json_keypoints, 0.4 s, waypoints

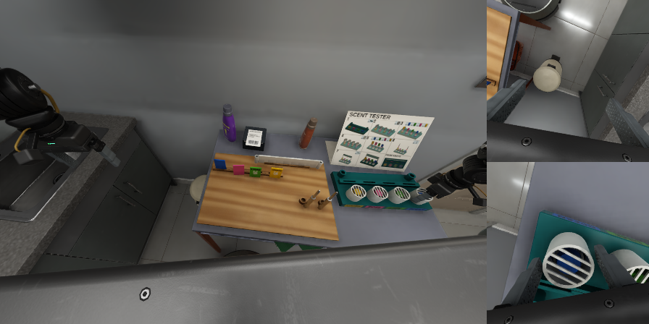R 343 -782 69, 0 0 -100, -40 92 0, 71. L 415 394 337, 0 0 -100, 4 100 0, 110. Base. Camera 122 -6 712, 57 -4 -82, -8 -100 0
{"right": {"points": [342.8, -781.9, 188.6, 361.6, -823.1, 68.6, 325.0, -740.0, 68.7]}, "left": {"points": [414.8, 394.1, 457.4, 417.6, 459.4, 337.6, 411.9, 329.5, 337.3]}, "base": [0.0, 0.0, 0.000]}

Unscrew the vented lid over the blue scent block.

{"right": {"points": [343.5, -781.2, 188.4, 318.7, -819.4, 68.5, 369.0, -743.8, 68.4]}, "left": {"points": [414.6, 394.3, 457.4, 417.4, 459.5, 337.5, 411.7, 329.7, 337.2]}}
